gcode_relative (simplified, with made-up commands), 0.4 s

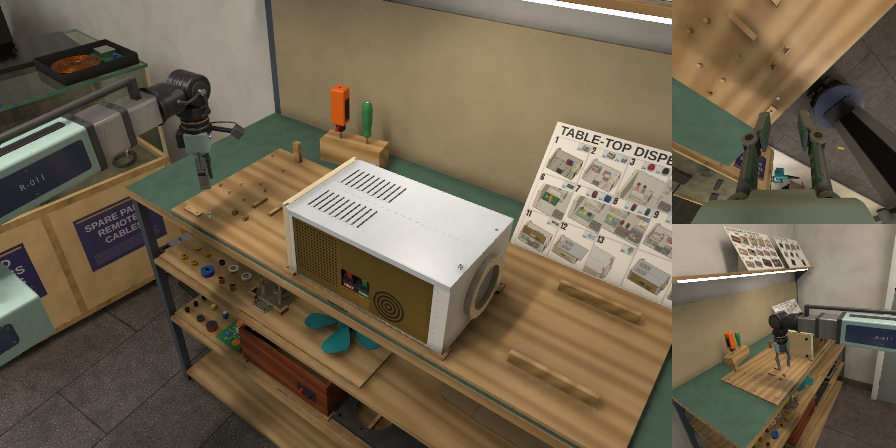R 622 35 139, 0 0 -100, -72 -69 1, 35. Base. Camera -33 -926 829, 61 52 -60, 63 -77 -2

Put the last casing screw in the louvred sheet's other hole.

G91 G1 X-0.3 Y7.6 Z-48.8 A-0.3 B0.0 C0.6 S35.4
